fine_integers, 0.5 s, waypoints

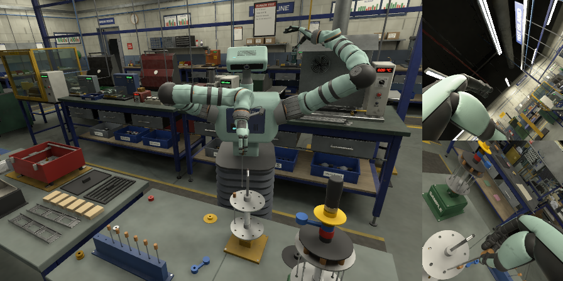R 393 11 424, 0 -1 -100, 100 -1 0, 6, tips 12 30 105, 20 46 105, 5 50 106. L -153 209 791, -39 -78 -50, 25 43 -87, 81, tips 13 10 103, 18 -89 104, 3 -90 105. Base. Camera 1212 62 812, -90 -19 -39, -19 98 -4
39257,1131,42371,22274,22134,-103,563,1220,2999,10490,2018,4594,10493,516,5049,10582,-15255,20896,79121,-6251,-24732,14407,8060,1277,1032,10332,1777,-8904,10426,344,-8953,10525,0,0,0

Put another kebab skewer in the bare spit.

39332,738,39171,22206,22235,16,0,1119,3437,10373,2011,4566,10483,573,4647,10484,-15217,20860,79133,-6200,-24730,14456,8060,1268,1031,10332,1784,-8903,10426,344,-8953,10525,43,77,0
